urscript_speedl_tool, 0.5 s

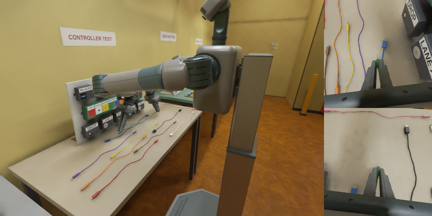R -34 515 1328, 29 87 40, 81 0 -59, 9. L -268 513 963, -25 87 -43, -88 -1 48, 9. Base. Camera 564, 0 35 94, 100 -1 0

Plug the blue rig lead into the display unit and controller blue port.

speedl(in_tool([0.081, 0.121, -0.057, 0.01, 0.01, -0.02]), a=5) # right
rq_move(255) # right
speedl(in_tool([0.003, -0.219, -0.108, 0.01, -0.01, -0.04]), a=5) # left
rq_move(255) # left
set_base([0.000, 0.000, 0.000])
